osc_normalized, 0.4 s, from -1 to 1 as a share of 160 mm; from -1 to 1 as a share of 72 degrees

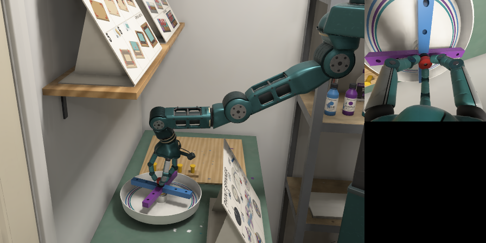R 510 355 122, 6 26 -96, 17 95 26, 25, tips 0 -21 152, 18 10 152, -18 11 152. Base. Camera -344 1258 869, 59 -71 -39, -76 -65 1

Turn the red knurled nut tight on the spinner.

[-0.001, 0.004, -0.002, -0.001, 0.004, -0.671, 0.86, 0.000, 0.000, 0.000, 0.000, 0.000, 0.000, 0.000, 0.000, 0.000, 0.000, 0.000, 0.000]
